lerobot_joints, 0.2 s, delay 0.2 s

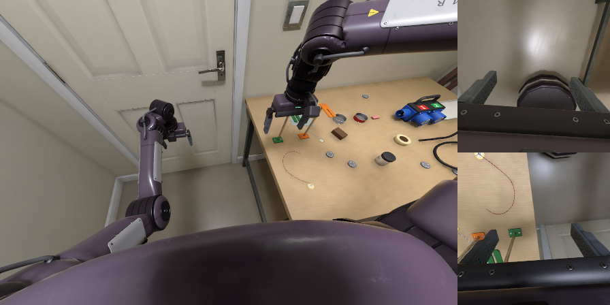R joints -36 136 40 114 -68 29 150, 447 -250 225, 0 0 -100, 0 100 0, 110. L joints 31 -7 5 72 -34 -105 32, 589 159 22, 0 0 -100, 0 -100 0, 110. Torso joints 713. Base. Camera 125 -12 611, 54 -9 -84, -16 -99 0
{"right_j1.pos": -36.4, "right_j2.pos": 136.2, "right_j3.pos": 39.7, "right_j4.pos": 114.2, "right_j5.pos": -67.6, "right_j6.pos": 29.1, "right_j7.pos": 149.7, "right_grip.pos": 100, "left_j1.pos": 31.3, "left_j2.pos": -7.0, "left_j3.pos": 4.8, "left_j4.pos": 72.0, "left_j5.pos": -33.9, "left_j6.pos": -105.4, "left_j7.pos": 32.4, "left_grip.pos": 100, "t1.pos": 712.5, "forward.pos": 0.0, "left.pos": 0.0, "turn_left.pos": 0.0}

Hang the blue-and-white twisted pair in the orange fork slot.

{"right_j1.pos": -30.6, "right_j2.pos": 132.7, "right_j3.pos": 33.4, "right_j4.pos": 115.8, "right_j5.pos": -69.5, "right_j6.pos": 30.1, "right_j7.pos": 127.7, "right_grip.pos": 65, "left_j1.pos": 31.1, "left_j2.pos": -7.0, "left_j3.pos": 4.7, "left_j4.pos": 72.2, "left_j5.pos": -33.9, "left_j6.pos": -105.4, "left_j7.pos": 32.5, "left_grip.pos": 100, "t1.pos": 712.5, "forward.pos": 0.0, "left.pos": 0.0, "turn_left.pos": 0.0}
